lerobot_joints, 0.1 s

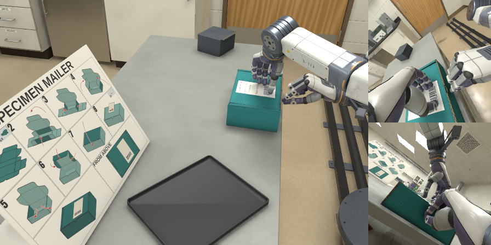R joints 25 9 -70 104 -62 -78 76, 532 46 825, 82 -4 -58, 57 -3 82, 0, tips 15 41 124, 18 52 126, 7 44 68, -9 41 60, -21 40 55. L joints 77 29 -76 80 101 -67 -41, 588 44 869, 0 0 -100, -7 100 0, 33, tips 15 -23 124, 21 -71 125, 4 -71 125, -13 -72 122, -28 -74 109. Torso joints 597. Base. Camera 715 996 1374, 11 -81 -57, -99 -14 0
{"right_j1.pos": 25.1, "right_j2.pos": 8.8, "right_j3.pos": -69.8, "right_j4.pos": 104.3, "right_j5.pos": -61.5, "right_j6.pos": -77.5, "right_j7.pos": 76.5, "right_grip.pos": 0, "right_thumb_x.pos": 14.6, "right_thumb_y.pos": 41.3, "right_thumb_z.pos": 123.9, "right_index_x.pos": 17.8, "right_index_y.pos": 52.4, "right_index_z.pos": 125.9, "right_middle_x.pos": 6.5, "right_middle_y.pos": 44.1, "right_middle_z.pos": 68.1, "right_ring_x.pos": -9.5, "right_ring_y.pos": 41.1, "right_ring_z.pos": 60.4, "right_little_x.pos": -21.2, "right_little_y.pos": 40.1, "right_little_z.pos": 54.6, "left_j1.pos": 77.4, "left_j2.pos": 29.4, "left_j3.pos": -75.7, "left_j4.pos": 79.8, "left_j5.pos": 101.2, "left_j6.pos": -66.9, "left_j7.pos": -41.3, "left_grip.pos": 35, "left_thumb_x.pos": 15.3, "left_thumb_y.pos": -22.5, "left_thumb_z.pos": 124.0, "left_index_x.pos": 21.2, "left_index_y.pos": -70.8, "left_index_z.pos": 125.2, "left_middle_x.pos": 4.1, "left_middle_y.pos": -71.1, "left_middle_z.pos": 125.4, "left_ring_x.pos": -12.7, "left_ring_y.pos": -71.8, "left_ring_z.pos": 121.9, "left_little_x.pos": -28.0, "left_little_y.pos": -74.1, "left_little_z.pos": 109.3, "t1.pos": 596.8, "forward.pos": 0.0, "left.pos": 0.0, "turn_left.pos": 0.0}

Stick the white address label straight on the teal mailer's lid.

{"right_j1.pos": 25.1, "right_j2.pos": 8.8, "right_j3.pos": -69.8, "right_j4.pos": 104.2, "right_j5.pos": -61.5, "right_j6.pos": -77.5, "right_j7.pos": 76.5, "right_grip.pos": 0, "right_thumb_x.pos": 15.2, "right_thumb_y.pos": 45.6, "right_thumb_z.pos": 122.5, "right_index_x.pos": 17.8, "right_index_y.pos": 48.7, "right_index_z.pos": 124.8, "right_middle_x.pos": 6.6, "right_middle_y.pos": 44.1, "right_middle_z.pos": 68.3, "right_ring_x.pos": -9.6, "right_ring_y.pos": 41.3, "right_ring_z.pos": 60.3, "right_little_x.pos": -20.8, "right_little_y.pos": 40.1, "right_little_z.pos": 54.4, "left_j1.pos": 76.8, "left_j2.pos": 29.3, "left_j3.pos": -75.7, "left_j4.pos": 79.4, "left_j5.pos": 100.9, "left_j6.pos": -66.5, "left_j7.pos": -41.7, "left_grip.pos": 35, "left_thumb_x.pos": 15.3, "left_thumb_y.pos": -22.5, "left_thumb_z.pos": 124.0, "left_index_x.pos": 21.2, "left_index_y.pos": -71.1, "left_index_z.pos": 125.5, "left_middle_x.pos": 4.1, "left_middle_y.pos": -71.6, "left_middle_z.pos": 124.7, "left_ring_x.pos": -12.7, "left_ring_y.pos": -71.8, "left_ring_z.pos": 121.9, "left_little_x.pos": -27.9, "left_little_y.pos": -73.9, "left_little_z.pos": 109.3, "t1.pos": 596.8, "forward.pos": 0.1, "left.pos": 0.0, "turn_left.pos": 0.0}
